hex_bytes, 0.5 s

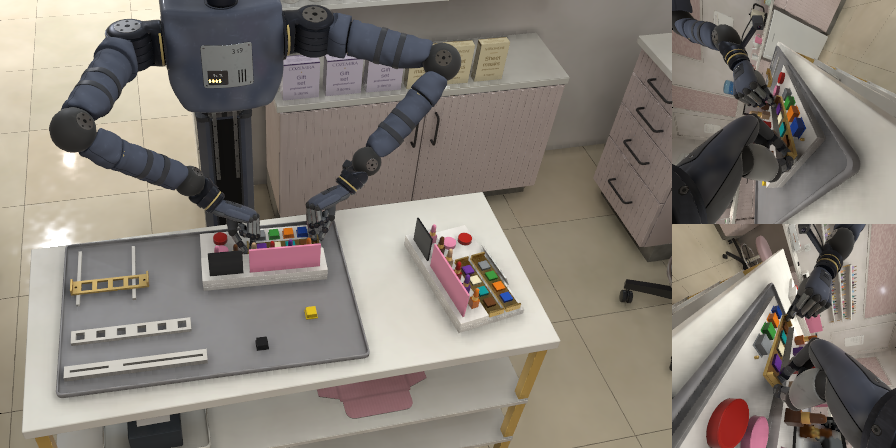R -143 1426 1325, 23 83 -51, 97 -16 17, 0, tips 15 35 124, 17 50 125, 6 45 63, -10 43 56, -22 42 51. L 25 1427 1376, -4 83 -55, 97 16 17, 0, tips 15 -41 124, 16 -56 126, 6 -45 63, -10 -43 56, -22 -42 51. Base. Camera 1468, 3 71 70, 100 -5 0

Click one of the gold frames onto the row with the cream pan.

8547E788980D7F67F0FFF80080080080080080080080080080080080080080080085881C883800800800FE78037EF7FA8017FB80E800800800800800800800800800800800800
